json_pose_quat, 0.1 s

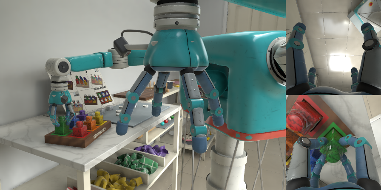R 597 -219 74, 0 0 -100, 86 -51 0, 35, tips 0 -25 121, 25 0 121, 0 24 121, -24 0 122. L 394 371 240, 0 0 -100, 0 -100 0, 126, tips 0 73 123, 73 0 123, 0 -73 123, -73 0 123. Base. Camera 515 646 335, -27 -95 -18, -96 27 1
{"right": {"position": [0.597, -0.219, 0.074], "rotation": [0.000, -0.868, -0.496, 0.001], "gripper": 0.035, "thumb": [0.000, -0.025, 0.121], "index": [0.025, 0.000, 0.121], "middle": [0.000, 0.024, 0.121], "ring": [-0.024, 0.000, 0.122]}, "left": {"position": [0.394, 0.371, 0.240], "rotation": [0.000, 1.000, 0.000, -0.001], "gripper": 0.126, "thumb": [0.000, 0.073, 0.123], "index": [0.073, 0.000, 0.123], "middle": [0.000, -0.073, 0.123], "ring": [-0.073, 0.000, 0.123]}, "base": [0.000, 0.000, 0.000]}

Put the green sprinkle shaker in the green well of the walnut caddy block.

{"right": {"position": [0.597, -0.218, 0.062], "gripper": 0.021, "thumb": [0.000, -0.003, 0.109], "index": [-0.007, 0.002, 0.102], "middle": [0.001, -0.008, 0.100], "ring": [0.006, 0.002, 0.106]}, "left": {"rotation": [0.000, 1.000, 0.000, 0.000]}}
